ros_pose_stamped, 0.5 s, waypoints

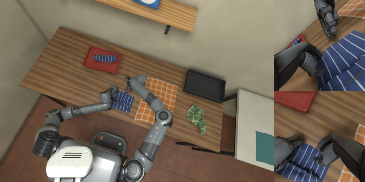R 577 -28 58, -65 29 -71, 74 3 -67, 30, tips 17 23 123, 26 70 124, 6 70 125, -13 40 67. L 536 71 16, 0 -1 -100, -100 3 0, 40, tips 17 -18 124, 26 -75 124, 6 -75 124, -13 -40 67. Base. Camera 201 -104 1146, 35 0 -94, 30 -95 11
right_pose: {position: {x: 0.5770, y: -0.0283, z: 0.0576}, orientation: {x: -0.681, y: -0.625, z: 0.152, w: 0.351}}
right_gripper: {position: 0.0303}
right_thumb: {thumb_x: 0.0168, thumb_y: 0.0234, thumb_z: 0.1233}
right_index: {index_x: 0.0257, index_y: 0.0703, index_z: 0.1244}
right_middle: {middle_x: 0.0056, middle_y: 0.0701, middle_z: 0.1247}
right_ring: {ring_x: -0.0131, ring_y: 0.0403, ring_z: 0.0665}
left_pose: {position: {x: 0.5363, y: 0.0713, z: 0.0163}, orientation: {x: 0.696, y: -0.718, z: 0.005, w: 0.004}}
left_gripper: {position: 0.0402}
left_thumb: {thumb_x: 0.0167, thumb_y: -0.0182, thumb_z: 0.1236}
left_index: {index_x: 0.0261, index_y: -0.0749, index_z: 0.1244}
left_middle: {middle_x: 0.0056, middle_y: -0.0749, middle_z: 0.1242}
left_ring: {ring_x: -0.0131, ring_y: -0.0404, ring_z: 0.0668}
base: {forward: 0.0000, left: 0.0000, turn_left: 0.000}

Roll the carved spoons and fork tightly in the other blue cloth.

right_pose: {position: {x: 0.5780, y: -0.0286, z: 0.0575}, orientation: {x: -0.681, y: -0.625, z: 0.152, w: 0.351}}
right_gripper: {position: 0.0301}
right_thumb: {thumb_x: 0.0169, thumb_y: 0.0237, thumb_z: 0.1233}
right_index: {index_x: 0.0253, index_y: 0.0699, index_z: 0.1244}
right_middle: {middle_x: 0.0056, middle_y: 0.0696, middle_z: 0.1246}
right_ring: {ring_x: -0.0133, ring_y: 0.0398, ring_z: 0.0663}
left_pose: {position: {x: 0.5288, y: 0.0717, z: 0.0141}, orientation: {x: 0.696, y: -0.718, z: 0.005, w: 0.004}}
left_gripper: {position: 0.0265}
left_thumb: {thumb_x: 0.0168, thumb_y: -0.0254, thumb_z: 0.1235}
left_index: {index_x: 0.0258, index_y: -0.0674, index_z: 0.1244}
left_middle: {middle_x: 0.0056, middle_y: -0.0672, middle_z: 0.1242}
left_ring: {ring_x: -0.0132, ring_y: -0.0404, ring_z: 0.0672}
base: {forward: 0.0002, left: 0.0000, turn_left: 0.000}
